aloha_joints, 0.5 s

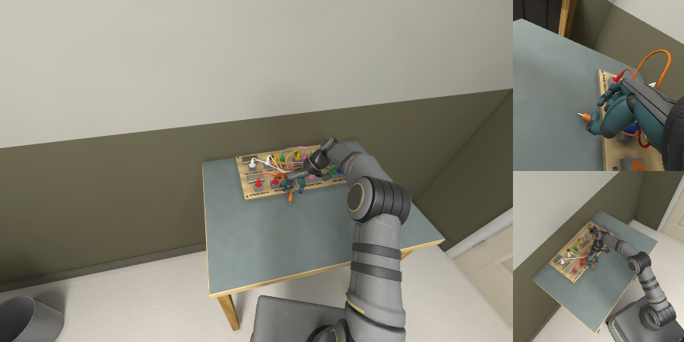R joints 8 54 14 64 28 76 -88, 523 113 40, -29 2 -96, 8 100 0, 6, tips 14 26 89, 15 53 90, 5 36 62. Torso joints 541. Base. Camera 21 171 655, 69 10 -71, 15 -99 0
[0.132, 0.949, 0.239, 1.116, 0.494, 1.326, -1.542, 0.08, 0.014, 0.026, 0.089, 0.015, 0.053, 0.090, 0.005, 0.036, 0.062, 0.541, 0.000, 0.000, 0.000]

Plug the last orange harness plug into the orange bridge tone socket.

[0.122, 1.012, 0.234, 1.031, 0.487, 1.395, -1.505, 0.13, 0.014, 0.023, 0.091, 0.014, 0.056, 0.092, 0.005, 0.037, 0.062, 0.541, 0.000, 0.000, 0.000]
